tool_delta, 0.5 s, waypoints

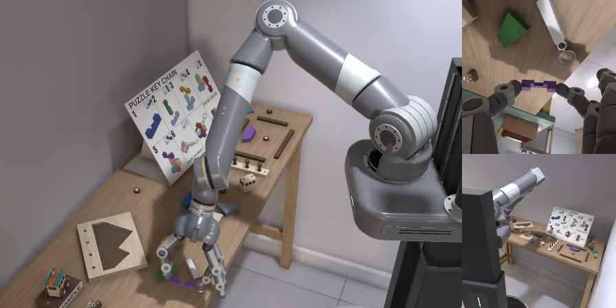R -117 1094 945, -25 90 -36, 97 21 -15, 55, tips 0 -41 176, 30 99 175, 0 38 178, -30 100 175. Base. Camera 1164, 0 60 80, 100 0 0

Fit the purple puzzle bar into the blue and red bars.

R513499478504517459486t500508499i500499499m500488498r500498500 B500500499
